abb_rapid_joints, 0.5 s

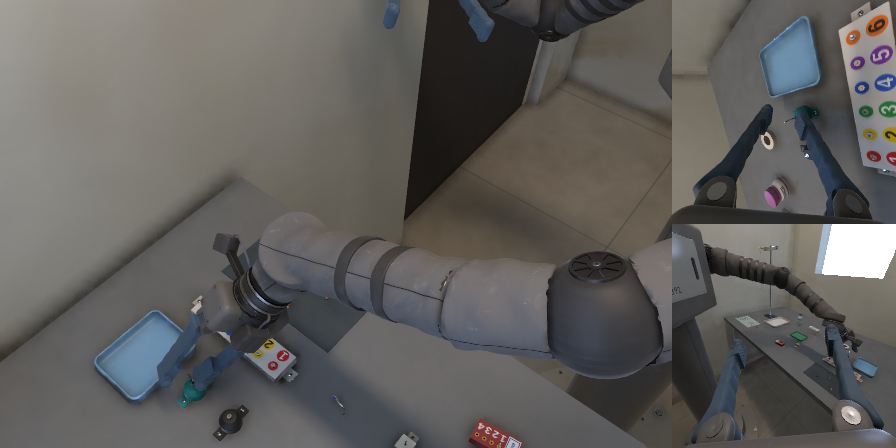R joints 6 38 20 113 -88 110 -103, 394 -250 317, 5 100 -7, 97 -3 23, 124. L joints 83 8 -116 57 -144 59 -21, 790 85 54, 65 11 -75, -74 -13 -66, 36. Camera 653 503 831, -10 -63 -77, -99 16 -1
T_ROB_R: MoveAbsJ [6.0,38.2,19.6,112.7,-88.1,110.1,-103.4], vmax, fine, tool0;
T_ROB_R: g_MoveTo 124.0;
T_ROB_L: MoveAbsJ [83.3,7.6,-115.6,56.6,-143.6,58.8,-20.7], vmax, fine, tool0;
T_ROB_L: g_MoveTo 36.2;

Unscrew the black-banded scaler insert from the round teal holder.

T_ROB_L: MoveAbsJ [83.1,6.6,-115.5,55.5,-143.6,58.8,-20.7], vmax, fine, tool0;
T_ROB_L: g_MoveTo 36.0;
